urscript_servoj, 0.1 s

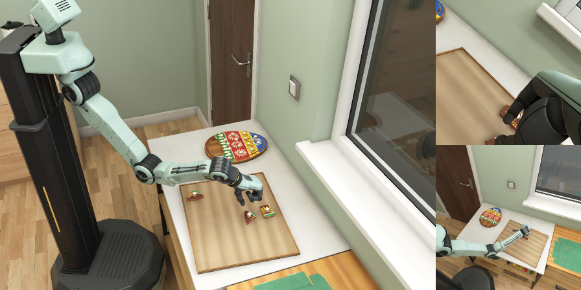R joints 20 35 82 28 -91 -43, 728 -125 829, 0 1 -100, 87 50 0, 10, tips 19 35 149, 21 77 151, 8 52 90, -13 49 79. Torso joints 530. Base. Camera 762 -1345 2025, -10 79 -60, 99 11 -2
servoj([0.3558, 0.6184, 1.4286, 0.4898, -1.5964, -0.7488])
rq_move(233)
set_thumb([0.019, 0.035, 0.149])
set_index([0.021, 0.077, 0.151])
set_middle([0.008, 0.052, 0.090])
set_ring([-0.013, 0.049, 0.079])
set_torso([0.530])
set_base([0.000, 0.000, 0.0000])

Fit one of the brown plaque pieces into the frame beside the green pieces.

servoj([0.3844, 0.6431, 1.3685, 0.4870, -1.5638, -0.7817])
set_thumb([0.020, 0.036, 0.149])
set_index([0.021, 0.076, 0.151])
set_middle([0.007, 0.052, 0.089])
set_base([0.000, 0.000, 0.0001])
